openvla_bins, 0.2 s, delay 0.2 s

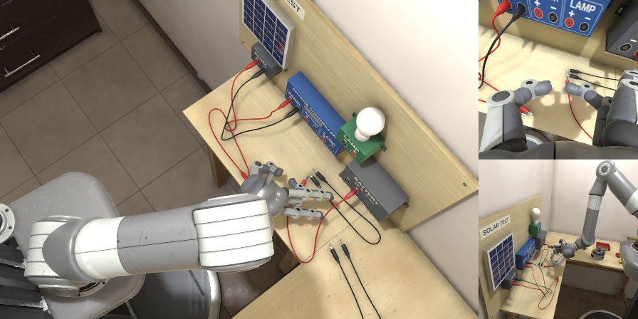R 122 43 1339, 53 -35 77, 77 58 -26, 22, tips 0 -24 158, 30 119 162, 0 21 160, -30 125 157. Base. Camera 1388, 0 -30 -95

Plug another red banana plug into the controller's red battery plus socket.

144 136 140 124 130 125 37 128 128 128 128 129 127 128 128 128 128 128 128 128 128 128
